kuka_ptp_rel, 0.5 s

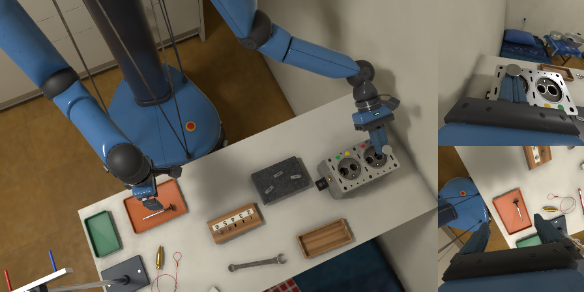R joints -30 16 97 2 -106 121, 483 22 170, 8 8 -99, 100 -1 8, 94. L joints 62 21 60 64 -52 99, 502 667 132, 89 15 -44, 17 -99 0, 4. Torso joints 717. Base. Camera 713 159 1152, -30 5 -95, 21 98 -1

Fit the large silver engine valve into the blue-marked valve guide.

L: PTP_REL {A1 -0.04, A2 0.16, A3 -1.00, A4 0.54, A5 0.38, A6 -0.89}
L: GRIP(43.9)
